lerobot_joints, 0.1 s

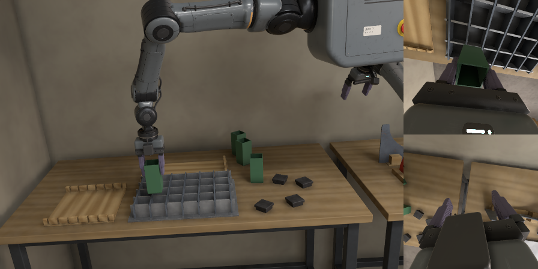R joints -14 -7 3 132 -23 -93 8, 408 -210 290, 43 4 -90, 15 -99 2, 94. L joints 47 97 -100 90 -36 5 -105, 193 659 165, 1 0 -100, -17 -99 0, 55. Torso joints 688. Base. Camera -1074 647 742, 93 -13 -34, -16 -98 -8
{"right_j1.pos": -13.9, "right_j2.pos": -7.4, "right_j3.pos": 3.4, "right_j4.pos": 132.4, "right_j5.pos": -23.4, "right_j6.pos": -92.9, "right_j7.pos": 7.9, "right_grip.pos": 100, "left_j1.pos": 46.8, "left_j2.pos": 97.2, "left_j3.pos": -100.3, "left_j4.pos": 89.9, "left_j5.pos": -36.3, "left_j6.pos": 5.1, "left_j7.pos": -104.9, "left_grip.pos": 59, "t1.pos": 688.1, "forward.pos": 0.0, "left.pos": 0.0, "turn_left.pos": 0.0}

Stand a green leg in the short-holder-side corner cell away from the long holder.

{"right_j1.pos": -13.9, "right_j2.pos": -7.3, "right_j3.pos": 3.3, "right_j4.pos": 132.3, "right_j5.pos": -23.4, "right_j6.pos": -92.8, "right_j7.pos": 8.0, "right_grip.pos": 100, "left_j1.pos": 45.8, "left_j2.pos": 95.4, "left_j3.pos": -99.8, "left_j4.pos": 82.4, "left_j5.pos": -36.1, "left_j6.pos": 9.4, "left_j7.pos": -108.4, "left_grip.pos": 48, "t1.pos": 688.3, "forward.pos": 0.0, "left.pos": 0.0, "turn_left.pos": 0.0}
